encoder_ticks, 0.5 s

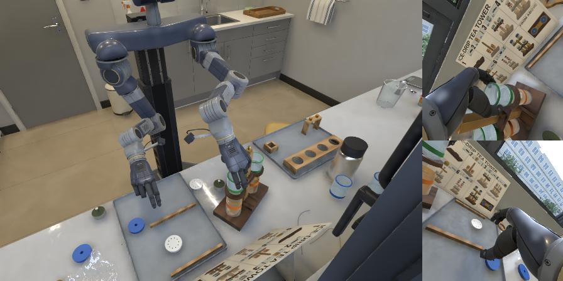R joints -53 21 78 110 5 -57 -29, 542 -278 120, 42 -5 -91, 90 -11 42, 78, tips 15 0 125, 24 93 125, 7 93 125, -9 40 66, -21 39 59. L joints -10 83 -66 40 36 -76 32, 686 -32 213, 3 23 -97, -98 17 1, 52, tips 15 -11 124, 24 -78 126, 7 -78 125, -10 -42 56, -22 -42 51. Torso joints 588. Base. Camera 1077 -365 800, -65 40 -64, 53 85 -1
1449,2290,2932,3298,2109,1401,1715,78,15,0,125,24,93,125,7,93,125,-9,40,66,-21,39,59,1939,2992,1300,2499,2454,1180,2417,52,15,-11,124,24,-78,126,7,-78,125,-10,-42,56,-22,-42,51,588,0,0,2048

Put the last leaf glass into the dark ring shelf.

1449,2291,2932,3297,2109,1401,1715,78,15,0,125,24,93,125,7,93,125,-9,40,66,-21,39,59,1939,2964,1295,2499,2438,1203,2429,37,17,-35,121,23,-66,124,6,-67,123,-10,-42,56,-21,-41,52,588,0,0,2048
